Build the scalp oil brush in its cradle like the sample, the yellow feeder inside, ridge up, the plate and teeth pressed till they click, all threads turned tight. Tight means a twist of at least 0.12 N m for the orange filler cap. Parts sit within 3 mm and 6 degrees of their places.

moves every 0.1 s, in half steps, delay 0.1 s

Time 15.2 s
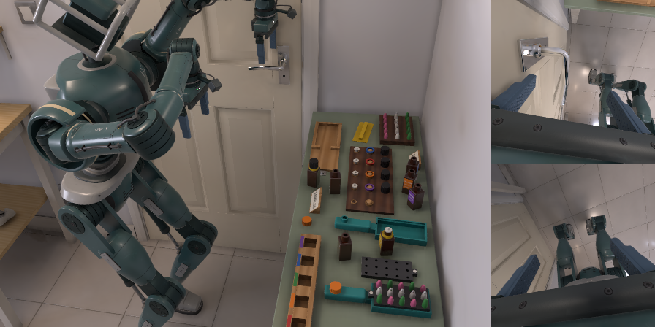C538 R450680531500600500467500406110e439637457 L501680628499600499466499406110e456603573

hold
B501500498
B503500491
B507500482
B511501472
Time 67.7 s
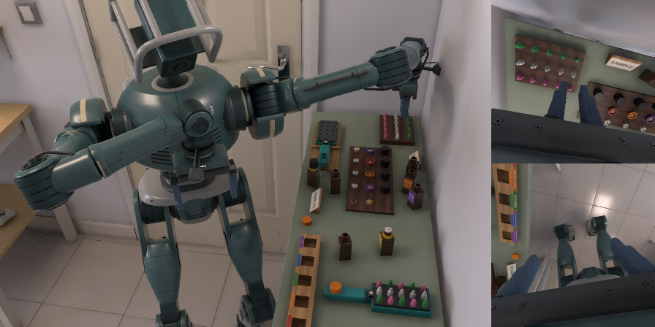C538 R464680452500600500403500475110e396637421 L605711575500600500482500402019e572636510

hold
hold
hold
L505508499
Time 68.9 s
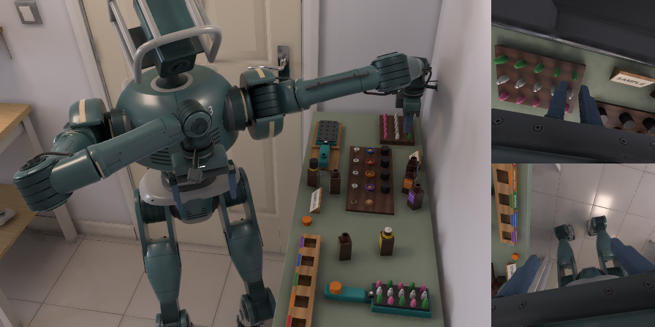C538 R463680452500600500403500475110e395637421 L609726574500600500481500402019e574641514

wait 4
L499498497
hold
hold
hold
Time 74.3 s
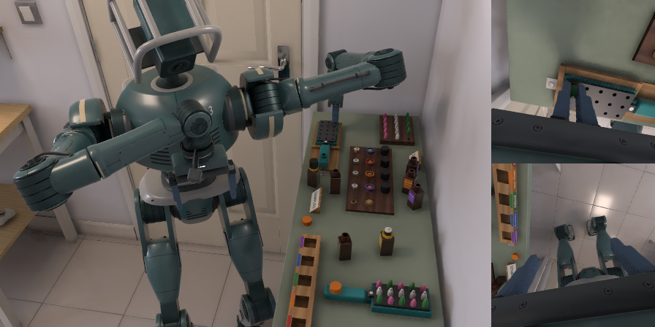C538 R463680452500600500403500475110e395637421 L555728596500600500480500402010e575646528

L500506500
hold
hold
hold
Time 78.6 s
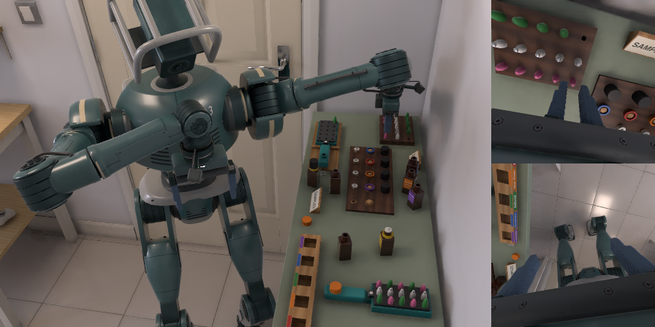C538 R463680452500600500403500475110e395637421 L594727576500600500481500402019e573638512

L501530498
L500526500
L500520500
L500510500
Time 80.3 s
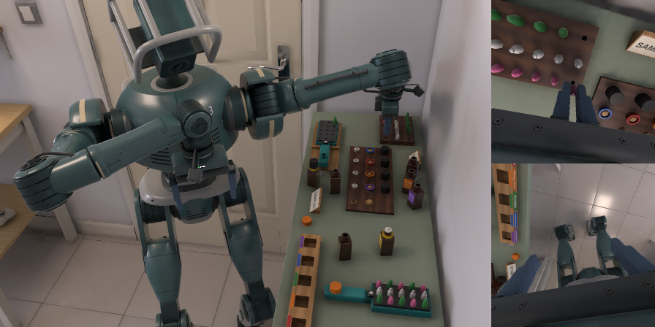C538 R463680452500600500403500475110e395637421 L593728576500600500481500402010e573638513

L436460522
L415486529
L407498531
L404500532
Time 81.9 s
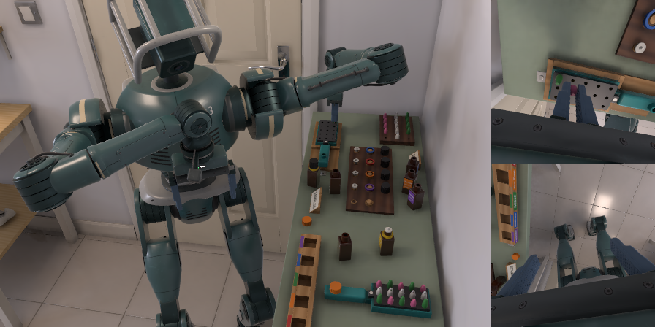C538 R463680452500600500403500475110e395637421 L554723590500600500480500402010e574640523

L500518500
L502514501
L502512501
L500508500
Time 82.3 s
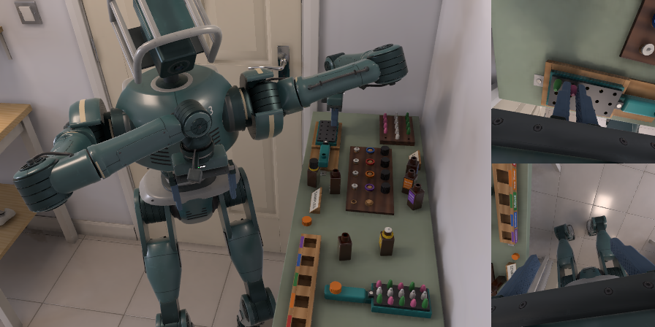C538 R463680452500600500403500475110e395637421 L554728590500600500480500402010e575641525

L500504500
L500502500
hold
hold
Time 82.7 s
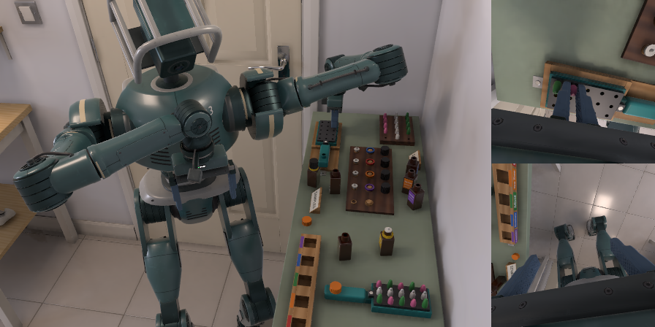C538 R463680452500600500403500475110e395637421 L554729590500600500480500402010e575641525

L500508500
L500516500
L500522500
L500528500
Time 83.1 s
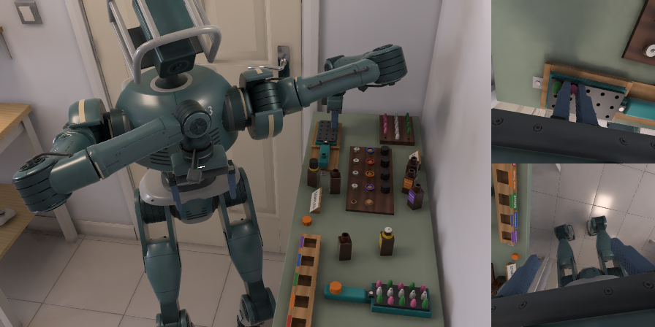C538 R463680452500600500403500475110e395637421 L554729590500600501480501402010e575641526

L501528498
L501528498
hold
hold
L501514498
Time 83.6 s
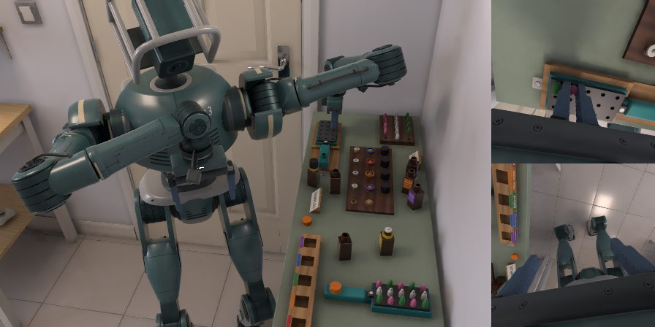C538 R463681452500600500403500475110e395637421 L554730590500600501480501402010e575642526

L501502498497500501510
L500500500497500501504
L498496499500500500500
L500494500
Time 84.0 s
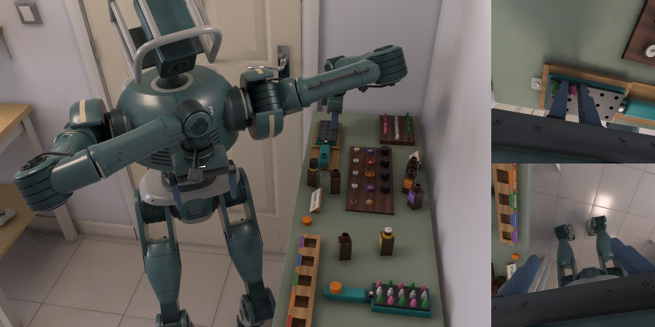C538 R463680452500600500403500475110e395637421 L554730590500600500480500402014e575642526

L500490500
L500476500
L505462499
L535464493
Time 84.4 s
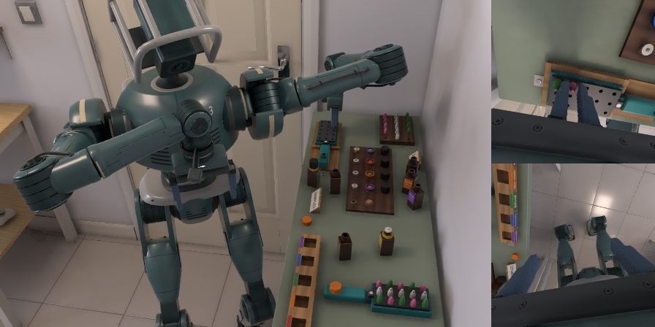C538 R463680452500600500403500475110e395637421 L554726590500600500480500402014e575641525

L569476490
L593488485500498500500
L603498484500498500505
L608502483
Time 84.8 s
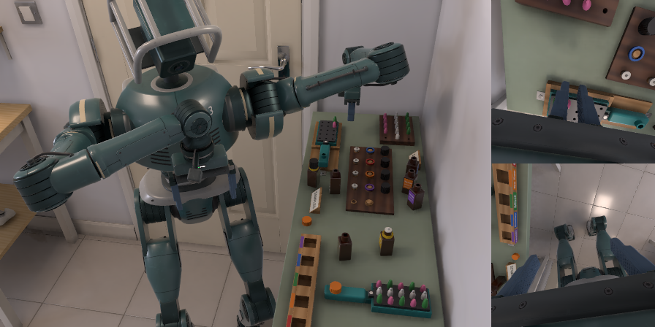C538 R463680452500600500403500475110e395637421 L572721587500600500480500402017e573637518

L607502485
L608502483
L606502482
L605502484
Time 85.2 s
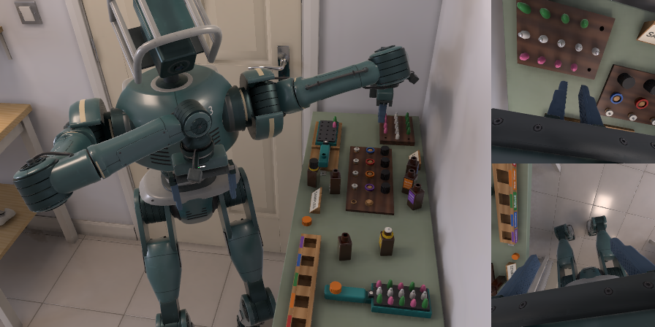C538 R463680452500600500403500475110e395637421 L593722583499600500480500402019e574638517

L597506486499498497500
L572516489
L542524492
L521518496
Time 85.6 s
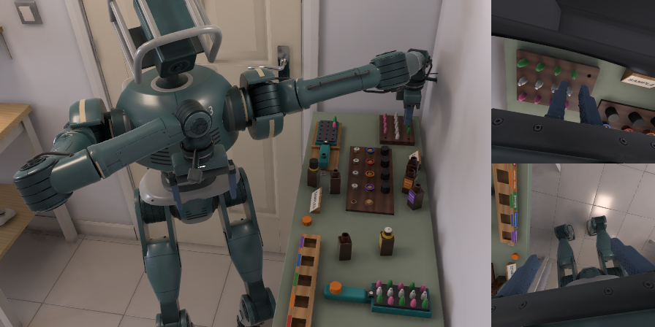C538 R463680452500600500403500475110e395637421 L611724580500600500481500402019e575642519

hold
L500502500500500500500
hold
hold
L499510502
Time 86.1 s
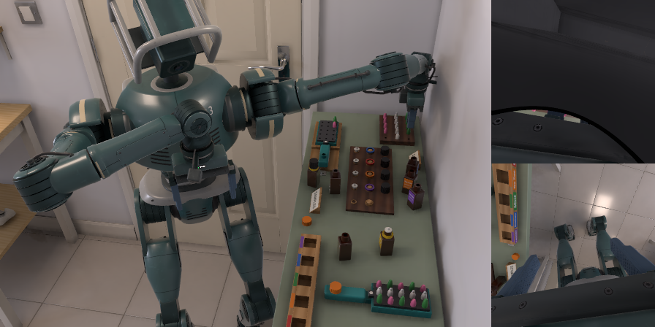C538 R463680452500600500403500475110e395637421 L613726580500600500481500402019e575644521

L500522504
L500528504
L499530502
L500526500
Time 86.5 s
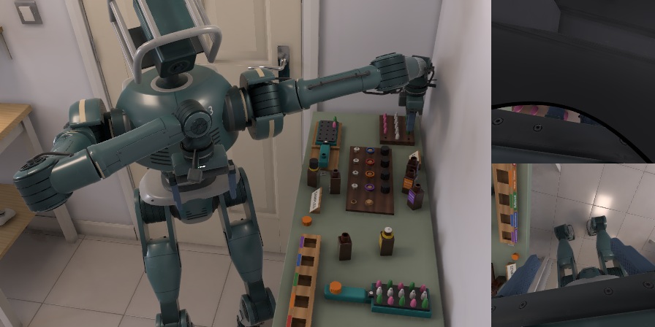C538 R463680452500600500403500475110e395637421 L613730581500600500481500402019e576645522

L500520500
L500510500
hold
hold
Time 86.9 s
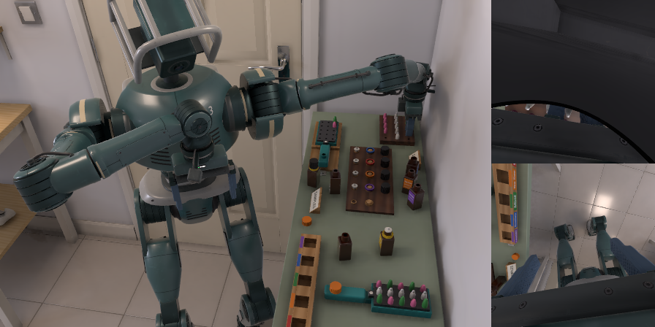C538 R463680452500600500403500475110e395637421 L613734581500600500481500402019e576647524

L500500500500500500487
L500500500
hold
hold
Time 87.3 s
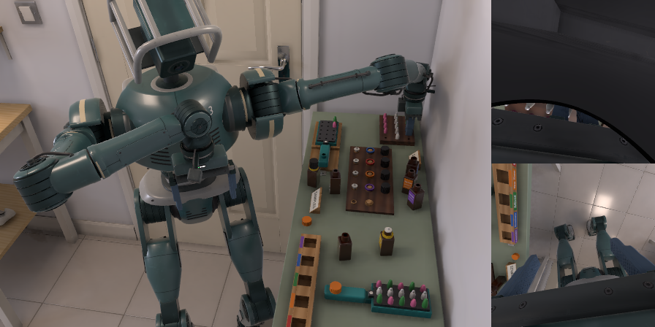C538 R463680452500600500403500475110e395637421 L613734581500600500481500402010e576647524

L500498500
L500490500
L500482500500500500496
L500472500
L497464501
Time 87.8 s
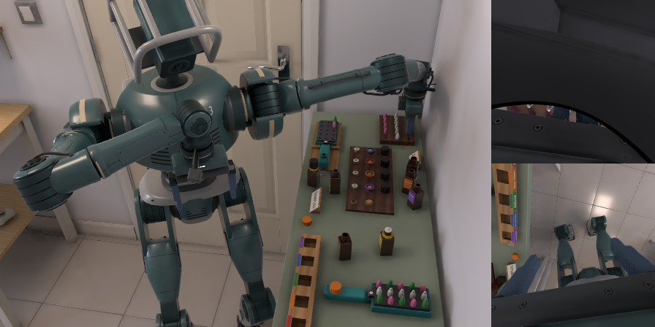C538 R463680452500600500403500475110e395637421 L613732581500600500481500402010e576646523

L482450499
L464442502
L438460503
L416484504
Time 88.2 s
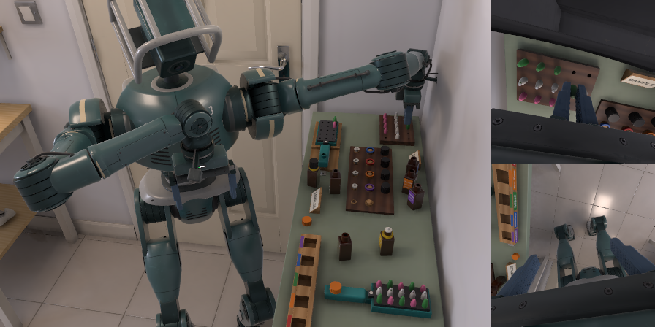C538 R463680452500600500403500475110e395637421 L607720581500600500481500402010e574640517

L406498505
L404500505
L405500507
L405500507e494482499
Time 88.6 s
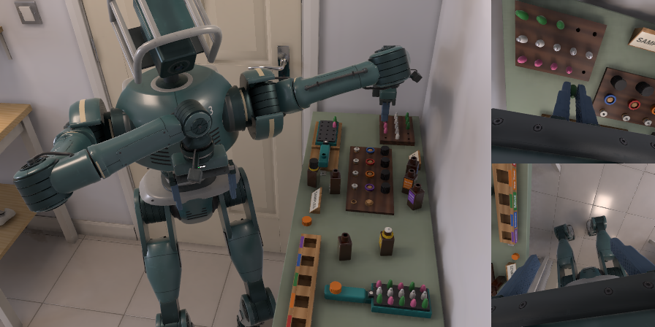C538 R463680452500600500403500475110e395637421 L589719582501600500481500402010e573637514

L406500505499502502500
L404500505
L405502507
L411502505502500501500
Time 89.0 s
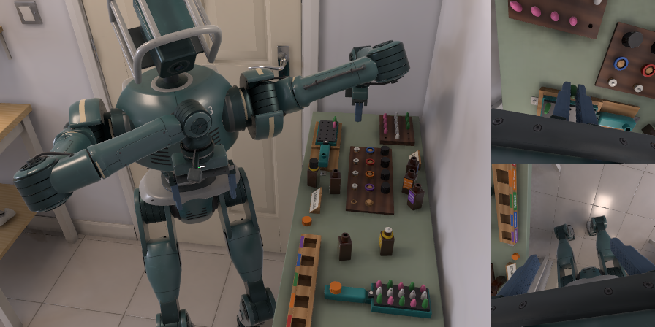C538 R463680452500600500403500475110e395637421 L569719583500600499480500402010e572634515

L432504504
L454506503
L478504501
hold
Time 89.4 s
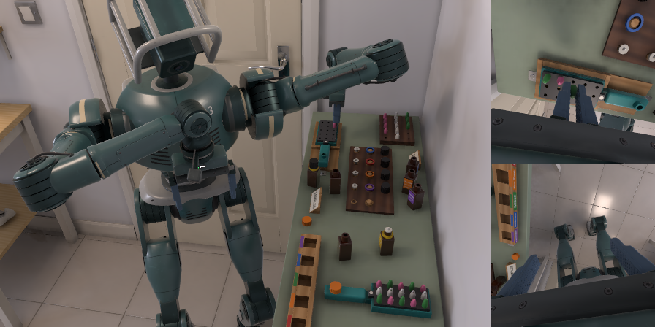C538 R463680452500600500403500475110e395637421 L554720584500600500480500402010e573635518

L500500500
hold
L500502500
L500514500500502500500
L500528500
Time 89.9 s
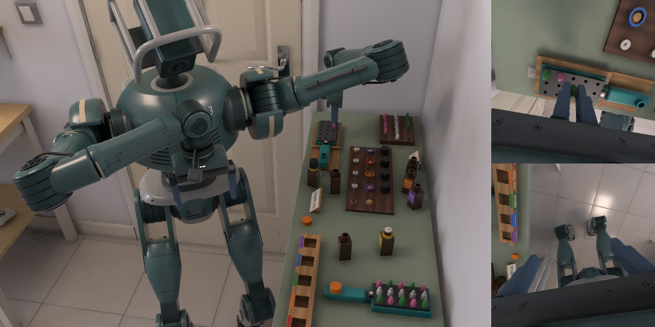C538 R463680452500600500403500475110e395637421 L553720584500600500480500402010e573635518

L500530500
L500524500
L501516498
L500514500
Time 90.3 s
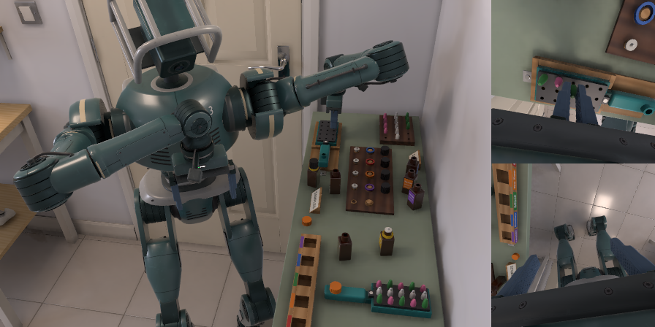C538 R463680452500600500403500475110e395637421 L552726584500600500479500402010e573637520

L500512500
L500510500
hold
hold
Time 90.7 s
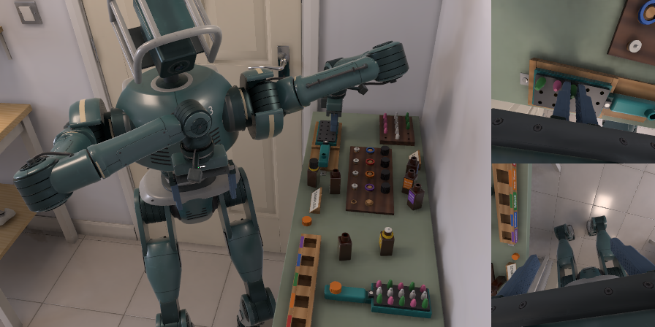C538 R463680452500600500403500475110e395637421 L553729584500600500479500402010e574637521

hold
L500508500
L500516500
L500524500
L500530500
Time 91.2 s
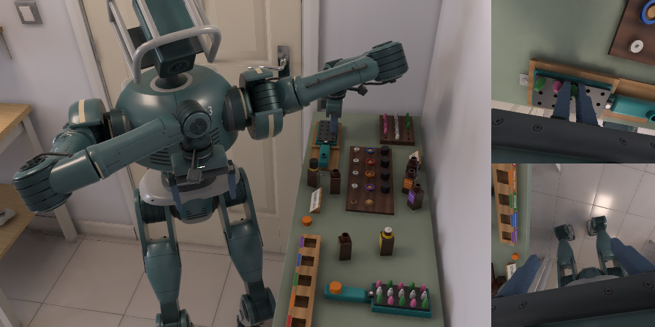C538 R463680452500600500403500475110e395637421 L553729584500600501479501402010e574638522

L500530500
hold
hold
hold
L500514500
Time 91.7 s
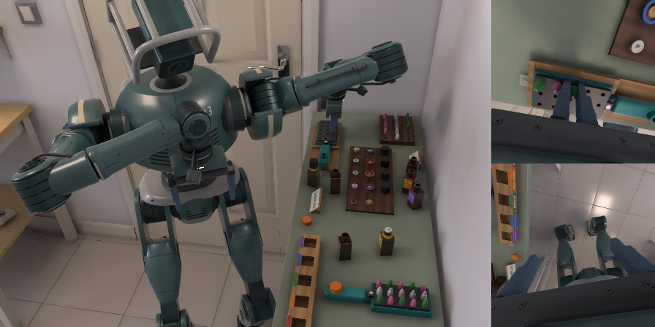C538 R463681452500600500403500475110e395637421 L553730584501600501479501402010e574638522

L500502500499500502510
L500500500499500502505
hold
L500494500
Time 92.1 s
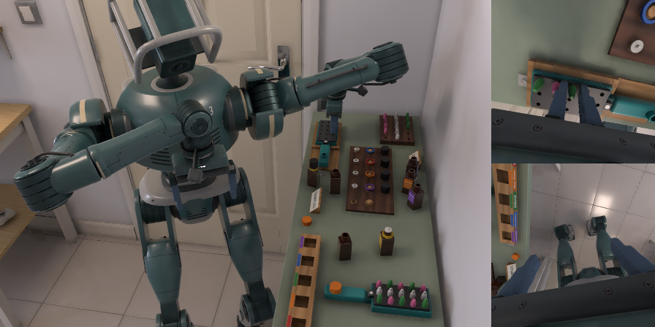C538 R463680452500600500403500475110e395637421 L553730584500600500479500402015e574638522

L500490500
L500476500
L504462500
L531464500
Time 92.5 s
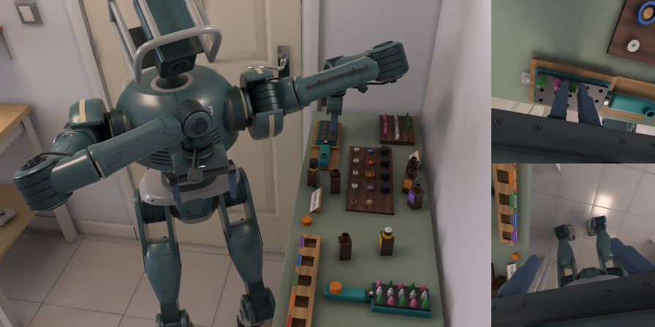C538 R463680452500600500403500475110e395637421 L553726584500600500479500402015e573637521

L561476499
L584490499500498500500
L595498501500498500505
L599502501
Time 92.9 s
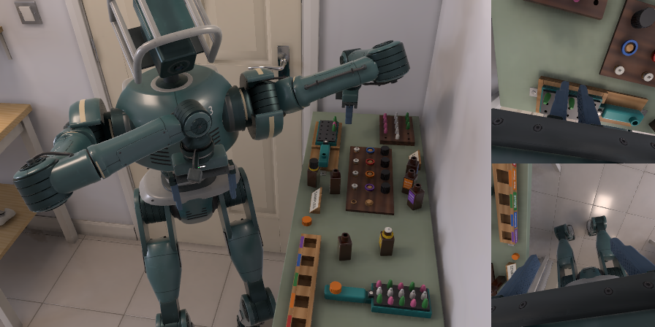C538 R463680452500600500403500475110e395637421 L569721584499600500480500402017e573635516

L598504500
L595504501499498497500
L591504500
L566514499
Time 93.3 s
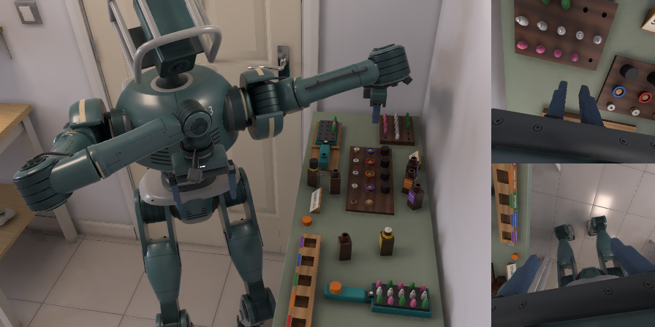C538 R463680452500600500403500475110e395637421 L590722584500600500481500402020e574638517

L539524500500500500500
L515518502
hold
hold
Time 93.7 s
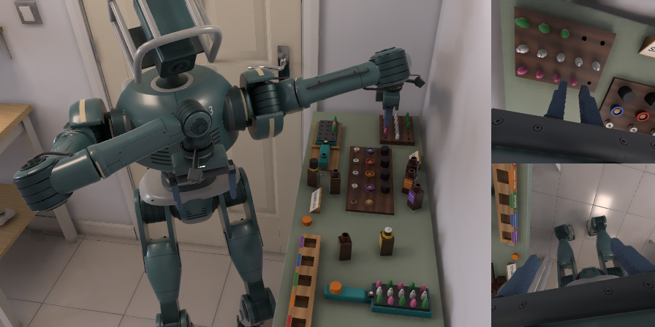C538 R463680452500600500403500475110e395637421 L595725584500600500481500402020e574640519

L500500500
hold
L500508500
L499518497
L499526497
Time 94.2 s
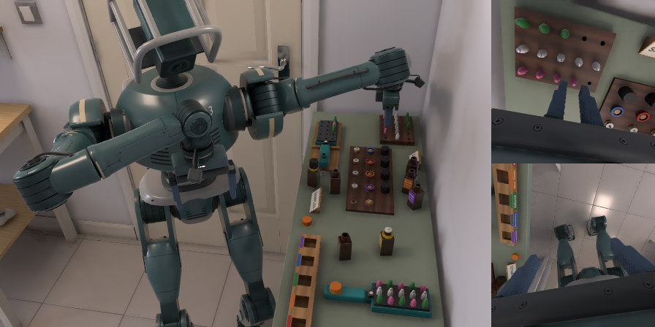C538 R463680452500600500403500475110e395637421 L595727584500600500481500402020e574640519

L500530500
L500528500
L500524500
L500516500
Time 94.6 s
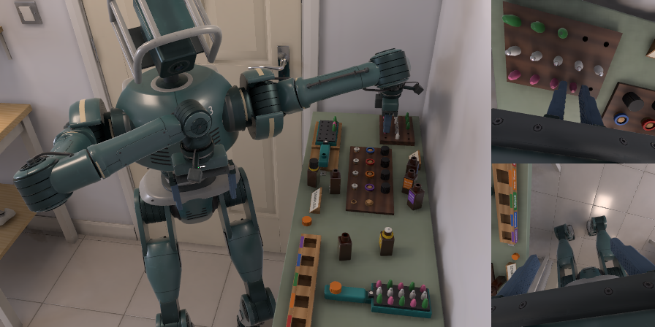C538 R463680452500600500403500475110e395637421 L595732584500600500481500402020e575642521

hold
hold
L500500500500500500487
hold
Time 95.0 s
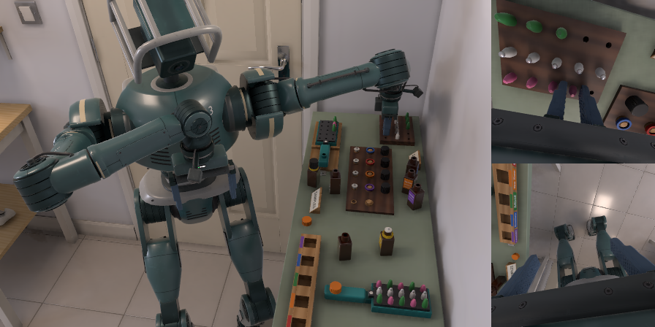C538 R463680452500600500403500475110e395637421 L595734584500600500481500402020e575643521

hold
hold
L498498499
L498490499
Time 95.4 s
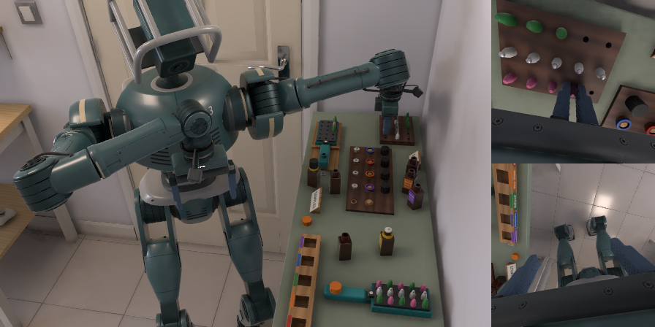C538 R463680452500600500403500475110e395637421 L595734584500600500481500402010e575643521

L500480500
L500472500
L497464501
L480448498
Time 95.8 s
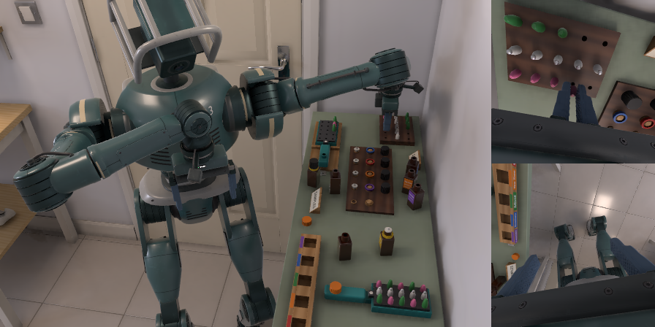C538 R463680452500600500403500475110e395637421 L595729584500600500481500402010e575641520

L457442493
L429460490
L407486489
L399498486500502500500e488474488
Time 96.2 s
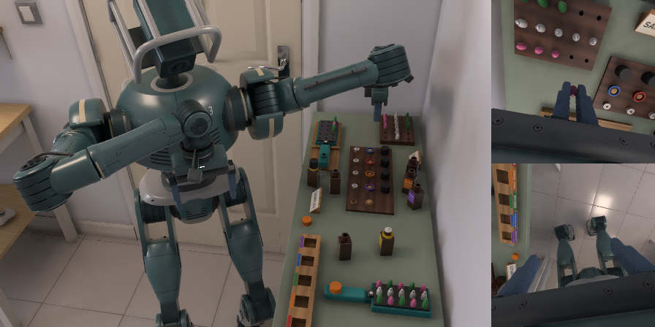C538 R463680452500600500403500475110e395637421 L583720582500600500481500402010e573636514

L398500488e490476494
L399500486
L403502487
L423504489501502503500
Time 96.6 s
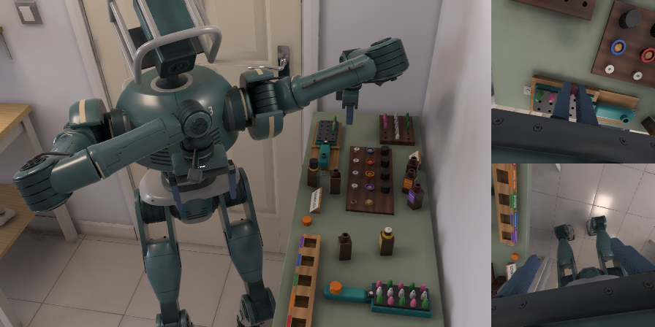C538 R463680452500600500403500475110e395637421 L559720579501600500480500402010e571631513

L448506494
L473506498
L493502500
hold
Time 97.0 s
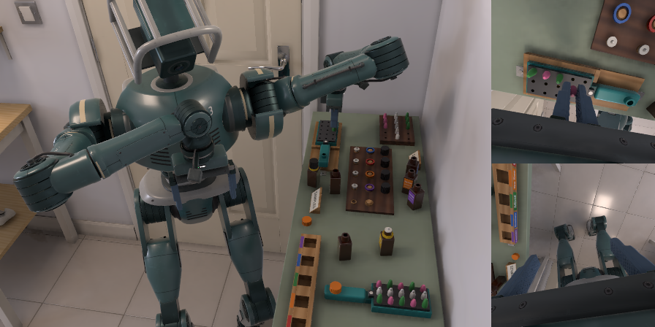C538 R463680452500600500403500475110e395637421 L551720578500600500479500402010e571631514

hold
L500514500
L500528500498500499500
L500528500
L501522498
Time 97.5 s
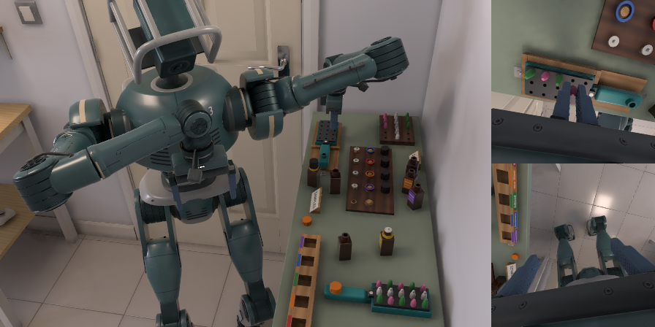C538 R463680452500600500403500475110e395637421 L551723578500600500479500402010e571632515

L500516500
L500514500
L500512500
L500510500
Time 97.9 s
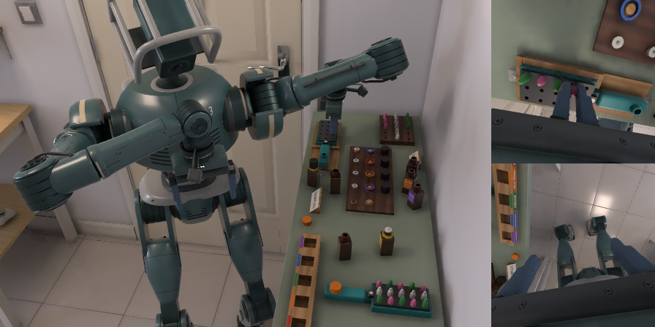C538 R463680452500600500403500475110e395637421 L551727578500600500479500402010e572633517

hold
hold
hold
L500508500
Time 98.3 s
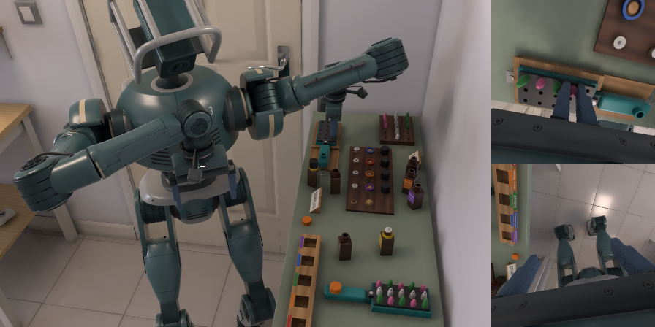C538 R463680452500600500403500475110e395637421 L551729578500600500479500402010e572634518

L502516501
L500520500
L500528500
L500528500
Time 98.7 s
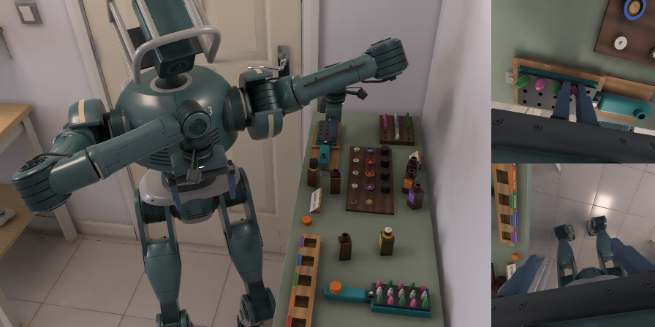C538 R463681452500600500403500475110e395637421 L551730578501600500479500402011e572634519

hold
hold
L500512500
L500502500502500501510
L500500500502500501504
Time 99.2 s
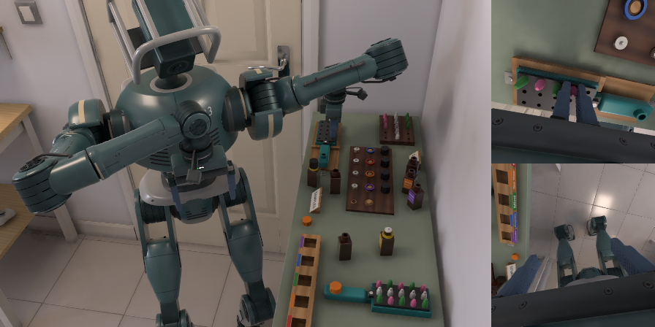C538 R463681452500600500403500475110e395637421 L551730578500600500479500402010e572634519

hold
L500500500
hold
L500496500
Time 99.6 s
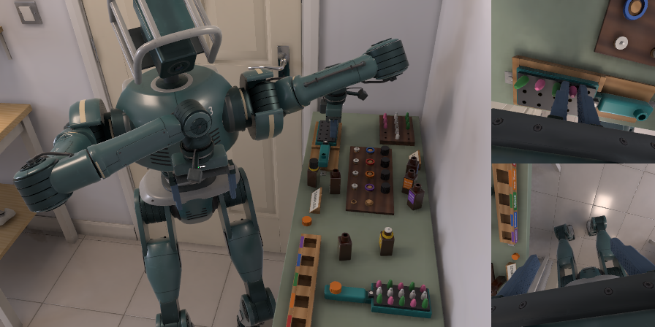C538 R463680452500600500403500475110e395637421 L551730578500600500479500402014e572634518

L501490498
L501474498
L504462500
L529464506
